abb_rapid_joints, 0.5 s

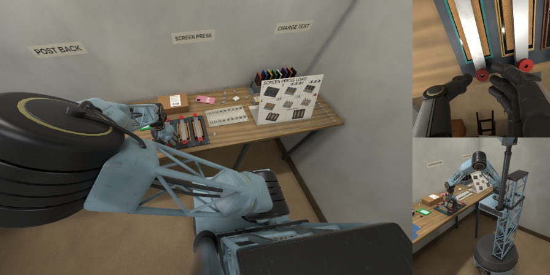R joints -89 44 -58 123 56 46 98, 448 370 69, -1 0 -100, -23 -97 0, 37, tips 0 -32 176, 30 29 178, 0 29 178, -30 29 178. Torso joints 488. Base. Camera 8 194 805, 52 -7 -85, -14 -99 0
MoveAbsJ [-89.1,44.0,-57.6,122.6,55.6,45.8,98.1], vmax, fine, tool0;
g_MoveTo 37.5;
Set_thumb [0.0,-31.5,175.6];
Set_index [30.3,29.1,177.9];
Set_middle [0.0,29.3,178.1];
Set_ring [-30.3,29.1,178.4];
Set_torso [488.5];
Set_base [0.0,0.0,0.0];

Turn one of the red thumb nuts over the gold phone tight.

MoveAbsJ [-82.7,36.1,-48.4,122.8,43.4,39.9,52.5], vmax, fine, tool0;
g_MoveTo 37.6;
Set_thumb [0.0,-32.0,175.6];
Set_index [30.3,29.6,178.0];
Set_middle [0.0,28.6,178.3];
Set_ring [-30.3,29.6,178.5];
Set_torso [490.0];
Set_base [-0.1,0.0,0.0];
